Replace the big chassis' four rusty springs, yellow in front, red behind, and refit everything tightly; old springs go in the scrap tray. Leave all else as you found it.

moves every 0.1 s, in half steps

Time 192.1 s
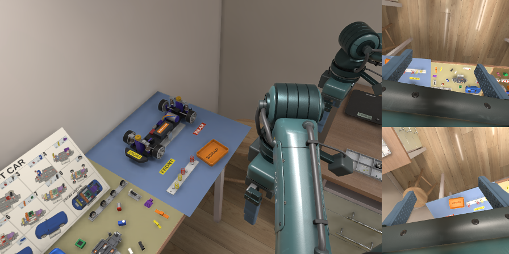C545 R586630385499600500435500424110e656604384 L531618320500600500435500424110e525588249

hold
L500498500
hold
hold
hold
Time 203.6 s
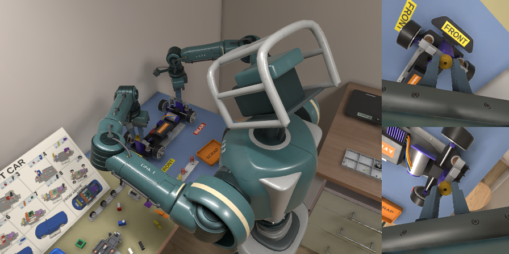C545 R478704503500600500469500595022e552639492 L439707443500600500400500504022e442639369

R500502500498376499500 L500502500501376498500e503488503
R500502500498376499500 L500502500501374498500
R500502500498376499500 L500502500501376498500e505486504
R500502500498376499500 L500502500501376498500
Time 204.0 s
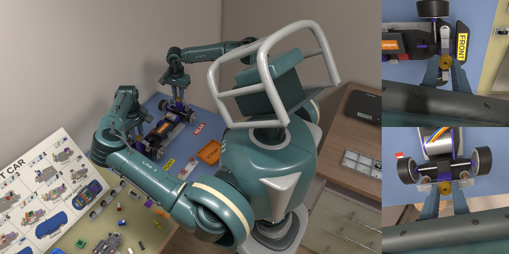C545 R478704503499600501406499535022e552641493 L439707443499600500435499424022e443636369

R500502500498376499500 L500502500501376498500e506484502
R500502500497376497500 L500502500501376498500
R500502500497376497500 L500502500501376498500e507484504
R500502500498376499500e497504500 L500502500501376498500
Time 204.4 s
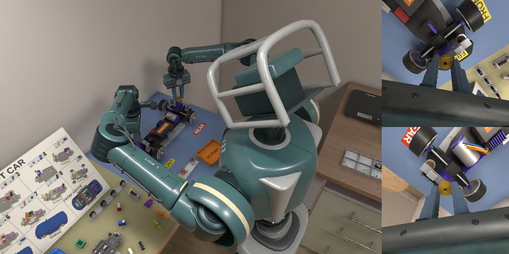C545 R478704503499600500414499449022e553643493 L439707443500600499518499402022e444633370

R500502500500376497500 L500502500501376498500
R500502500500384497500 L500502500503374500500
R500502500500426497500 L500502500503376500500e509482502
R500502500501470498500 L500502500501384498500
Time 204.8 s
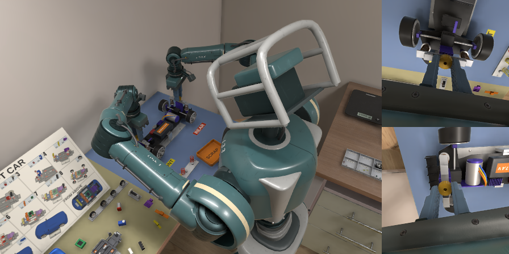C545 R478704503500600500463500407021e552644493 L439707443500600500588500453022e446630371

L500502500500426500500
L500502500500470500500
hold
hold
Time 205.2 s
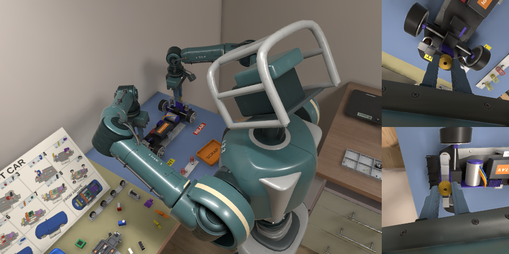C545 R478704503500600500464500407021e552644493 L439707443500600500597500475022e447629371

R500502500501550498510 L500500500500552500510e497502497
R500500500501600498508 L500500500500600500508
R500500500503622500500e497486497 L500498500502622501500
R500498500503624500500 L500498500502622501500
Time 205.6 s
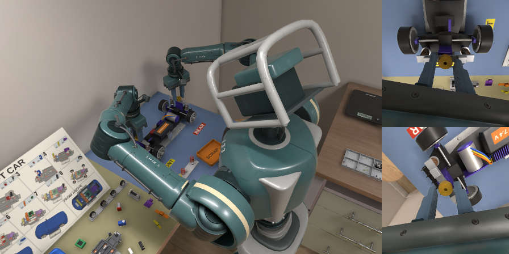C545 R478704503500600500420500440029e552643493 L439707443500600500568500427030e445631370

R500498500502622501500 L500498500500622500500e493514496
R499498502502622501500 L500500500500622500500
R500500500502622501500 L499500502500622500500
R500500500500622500500 L498500499499622502500e494514498
